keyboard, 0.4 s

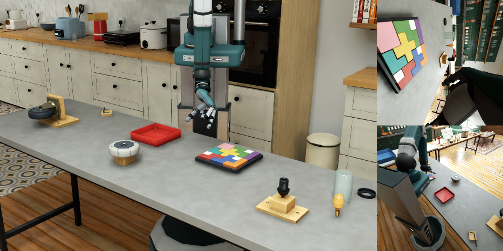R 36 557 1644, -50 71 -50, 70 0 -71, 72, tips 15 -12 123, 16 105 124, 6 44 74. Base. Camera 1561, 0 33 95, 100 1 0

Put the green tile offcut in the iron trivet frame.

esc
